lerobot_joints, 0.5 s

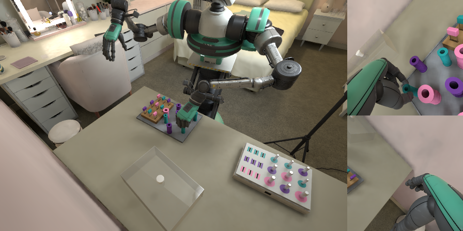R joints -4 63 48 129 74 -98 18, 382 -404 306, 0 0 -100, 100 0 0, 96, tips 15 -12 123, 21 106 124, 4 106 125, -13 107 122, -28 104 102. L joints 82 36 -93 106 44 -59 56, 507 14 70, -1 1 -100, -90 44 1, 6, tips 15 -32 125, 15 -62 126, 6 -43 73, -10 -41 64, -21 -39 58. Torso joints 235. Base. Camera 1023 209 719, -62 -30 -73, -42 91 -2
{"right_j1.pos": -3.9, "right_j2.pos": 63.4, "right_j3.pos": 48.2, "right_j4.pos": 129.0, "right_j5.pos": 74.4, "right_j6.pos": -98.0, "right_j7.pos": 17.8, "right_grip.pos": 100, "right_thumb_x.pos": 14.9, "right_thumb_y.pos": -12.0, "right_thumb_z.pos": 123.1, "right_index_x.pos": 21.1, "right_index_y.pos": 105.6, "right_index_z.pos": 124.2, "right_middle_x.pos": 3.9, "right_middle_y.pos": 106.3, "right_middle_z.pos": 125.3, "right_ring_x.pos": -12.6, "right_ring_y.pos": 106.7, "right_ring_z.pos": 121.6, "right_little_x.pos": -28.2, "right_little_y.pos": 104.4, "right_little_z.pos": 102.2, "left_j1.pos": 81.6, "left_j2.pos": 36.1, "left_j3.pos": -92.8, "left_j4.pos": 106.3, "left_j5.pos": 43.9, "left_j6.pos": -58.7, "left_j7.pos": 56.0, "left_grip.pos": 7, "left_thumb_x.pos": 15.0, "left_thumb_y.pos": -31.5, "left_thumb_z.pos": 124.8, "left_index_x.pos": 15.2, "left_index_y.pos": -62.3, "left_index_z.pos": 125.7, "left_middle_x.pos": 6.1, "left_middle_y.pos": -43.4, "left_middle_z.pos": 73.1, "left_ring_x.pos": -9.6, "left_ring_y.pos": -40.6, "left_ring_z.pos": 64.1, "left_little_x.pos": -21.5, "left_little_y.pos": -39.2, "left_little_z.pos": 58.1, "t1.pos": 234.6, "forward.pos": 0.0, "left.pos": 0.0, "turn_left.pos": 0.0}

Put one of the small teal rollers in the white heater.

{"right_j1.pos": -3.9, "right_j2.pos": 63.5, "right_j3.pos": 48.2, "right_j4.pos": 129.1, "right_j5.pos": 74.4, "right_j6.pos": -98.0, "right_j7.pos": 18.0, "right_grip.pos": 100, "right_thumb_x.pos": 14.9, "right_thumb_y.pos": -12.0, "right_thumb_z.pos": 123.1, "right_index_x.pos": 21.1, "right_index_y.pos": 105.6, "right_index_z.pos": 124.2, "right_middle_x.pos": 3.9, "right_middle_y.pos": 106.3, "right_middle_z.pos": 125.3, "right_ring_x.pos": -12.6, "right_ring_y.pos": 106.7, "right_ring_z.pos": 121.6, "right_little_x.pos": -28.2, "right_little_y.pos": 104.3, "right_little_z.pos": 102.2, "left_j1.pos": 85.1, "left_j2.pos": 41.6, "left_j3.pos": -91.4, "left_j4.pos": 110.4, "left_j5.pos": 47.7, "left_j6.pos": -61.3, "left_j7.pos": 56.1, "left_grip.pos": 0, "left_thumb_x.pos": 16.0, "left_thumb_y.pos": -48.5, "left_thumb_z.pos": 119.8, "left_index_x.pos": 17.2, "left_index_y.pos": -47.3, "left_index_z.pos": 120.7, "left_middle_x.pos": 6.1, "left_middle_y.pos": -43.6, "left_middle_z.pos": 67.6, "left_ring_x.pos": -9.6, "left_ring_y.pos": -40.6, "left_ring_z.pos": 58.6, "left_little_x.pos": -19.9, "left_little_y.pos": -39.2, "left_little_z.pos": 54.6, "t1.pos": 234.5, "forward.pos": 0.1, "left.pos": 0.1, "turn_left.pos": 0.0}
